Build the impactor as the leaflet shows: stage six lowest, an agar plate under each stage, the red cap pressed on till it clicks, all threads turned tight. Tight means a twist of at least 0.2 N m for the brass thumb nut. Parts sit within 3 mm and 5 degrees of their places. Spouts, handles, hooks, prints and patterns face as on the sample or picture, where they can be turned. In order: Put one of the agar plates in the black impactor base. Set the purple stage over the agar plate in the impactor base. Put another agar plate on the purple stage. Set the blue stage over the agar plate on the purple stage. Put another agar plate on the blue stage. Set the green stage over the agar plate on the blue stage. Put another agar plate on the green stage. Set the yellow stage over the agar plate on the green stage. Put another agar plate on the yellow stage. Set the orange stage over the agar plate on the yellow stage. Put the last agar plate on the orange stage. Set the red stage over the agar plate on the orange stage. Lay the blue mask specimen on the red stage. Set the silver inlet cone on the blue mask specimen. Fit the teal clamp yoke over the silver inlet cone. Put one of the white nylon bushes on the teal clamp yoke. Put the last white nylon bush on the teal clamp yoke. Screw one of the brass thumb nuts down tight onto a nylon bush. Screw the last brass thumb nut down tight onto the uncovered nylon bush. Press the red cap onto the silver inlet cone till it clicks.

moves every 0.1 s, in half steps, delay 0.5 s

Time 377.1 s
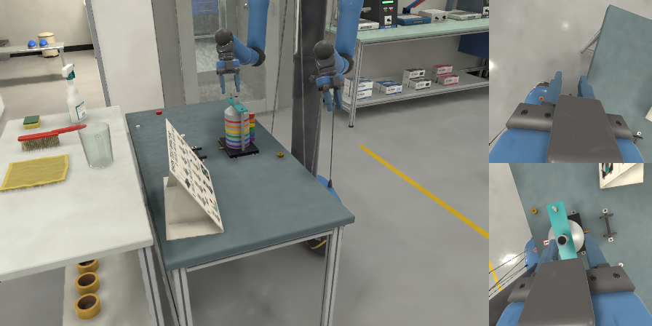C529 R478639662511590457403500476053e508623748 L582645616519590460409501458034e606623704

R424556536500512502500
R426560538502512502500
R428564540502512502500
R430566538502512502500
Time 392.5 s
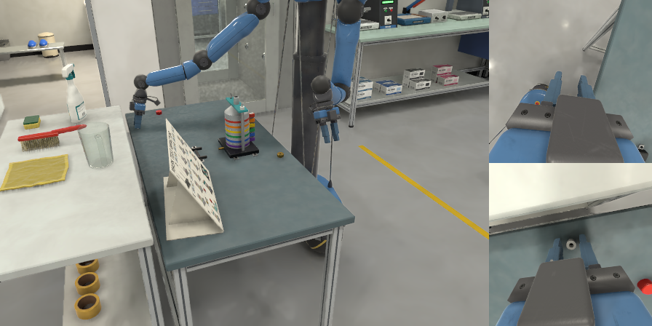C529 R354704724477597492467500594035e443624743 L582679616519590460409501458034e606657704

hold
R502498502500500500497
hold
R500500500500500500497
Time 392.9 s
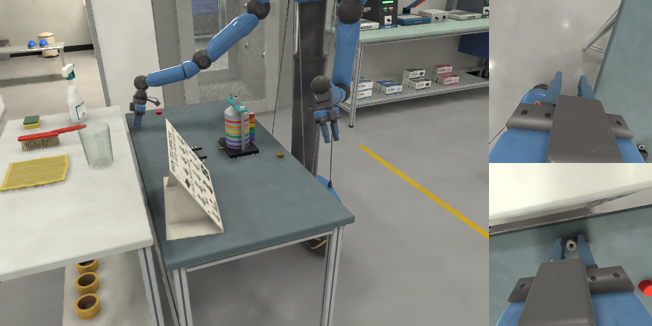C529 R354704724477597492467500594029e443624743 L582679616519590460409501458034e606657704

hold
R500500500500500500497
hold
hold
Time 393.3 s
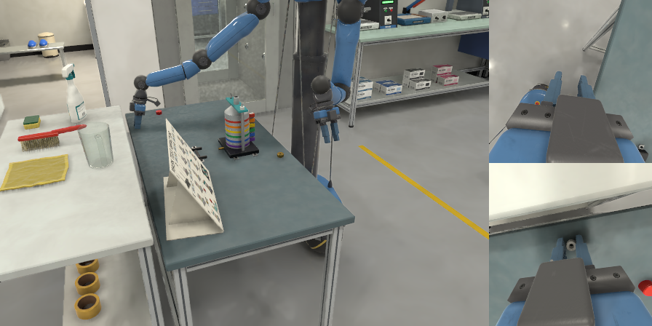C529 R354704724477597492467500594023e443624743 L582679616519590460409501458034e606657704

hold
hold
hold
hold
